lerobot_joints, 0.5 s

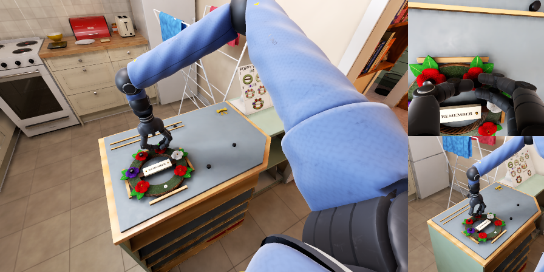R joints 108 24 -124 102 -68 10 -102, 756 -141 60, -2 -12 -99, -6 -99 12, 4, tips 0 -16 159, 15 13 161, -15 8 159. Torso joints 660. Base. Camera 131 -44 682, 64 -35 -68, -48 -88 0
{"j1.pos": 108.3, "j2.pos": 23.9, "j3.pos": -123.8, "j4.pos": 102.1, "j5.pos": -68.3, "j6.pos": 10.0, "j7.pos": -101.7, "grip.pos": 2, "thumb_x.pos": 0.0, "thumb_y.pos": -15.6, "thumb_z.pos": 158.6, "index_x.pos": 15.2, "index_y.pos": 12.7, "index_z.pos": 161.1, "middle_x.pos": -15.2, "middle_y.pos": 8.3, "middle_z.pos": 159.3, "t1.pos": 660.1, "forward.pos": 0.0, "left.pos": 0.0, "turn_left.pos": 0.0}

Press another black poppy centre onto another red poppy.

{"j1.pos": 107.3, "j2.pos": 23.7, "j3.pos": -124.1, "j4.pos": 101.7, "j5.pos": -67.8, "j6.pos": 9.1, "j7.pos": -101.7, "grip.pos": 0, "thumb_x.pos": 0.0, "thumb_y.pos": -6.9, "thumb_z.pos": 153.8, "index_x.pos": 15.2, "index_y.pos": -0.1, "index_z.pos": 153.1, "middle_x.pos": -15.2, "middle_y.pos": 5.5, "middle_z.pos": 158.9, "t1.pos": 660.0, "forward.pos": 0.0, "left.pos": 0.0, "turn_left.pos": 0.0}
